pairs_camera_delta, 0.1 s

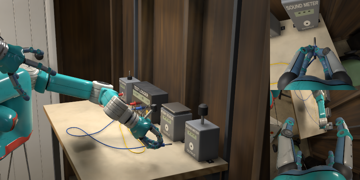R -293 -45 1031, 47 42 78, 87 -5 -49, 126, tips 0 -73 123, 72 0 123, 0 72 123, -72 0 123. L 91 193 1324, 75 60 28, 56 -33 -76, 4, tips 0 3 122, 6 0 123, 0 -14 122, -15 0 121. Base. Camera 632, 0 -96 -27

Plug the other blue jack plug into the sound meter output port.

R: position x=+0 y=+0 z=+0 | L: position x=+25 y=+8 z=+14 rotation rx=+0.1 ry=-8.1 rz=-2.5 grip=-4 thumb thumb_x=+0 thumb_y=-21 thumb_z=-16 index index_x=-32 index_y=+0 index_z=-27 middle middle_x=+1 middle_y=+29 middle_z=-20 ring ring_x=+27 ring_y=-1 ring_z=-19 | base forward=+0 left=+0 turn_left=+0.0
